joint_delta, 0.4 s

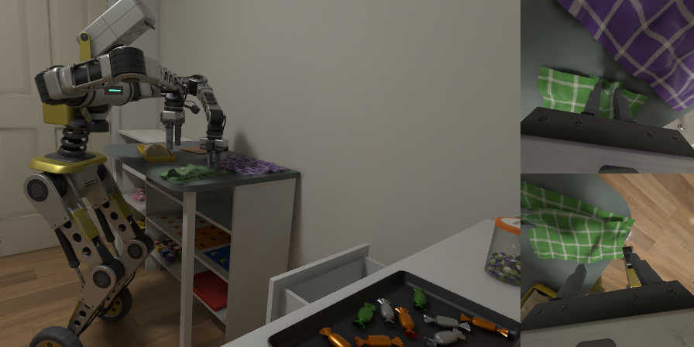R joints 106 17 -100 110 103 -80 87, 343 -3 929, 0 1 -100, 7 -100 0, 80. L joints 102 39 -121 102 95 -65 136, 441 183 816, 0 0 -100, 98 -22 0, 22. Torso joints 350. Base. Camera 848 -1217 1142, -14 96 -23, 98 16 7

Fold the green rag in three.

R500500500499501500499500 L497500498500496503501486 B500500500
